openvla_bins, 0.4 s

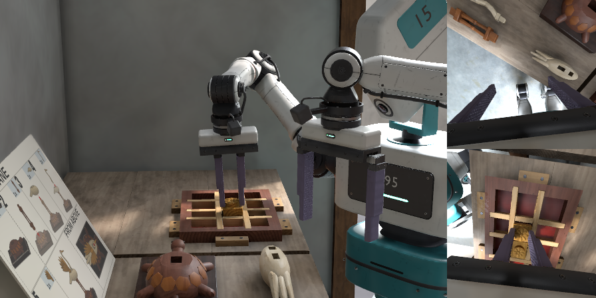R 19 116 1645, 6 95 31, -100 7 -2, 32. L 190 122 1201, 1 97 24, -67 -17 72, 128. Base. Camera 1342, -1 -97 -24

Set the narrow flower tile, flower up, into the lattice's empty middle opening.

125 130 126 128 128 128 0 128 128 128 128 128 128 255 128 128 128
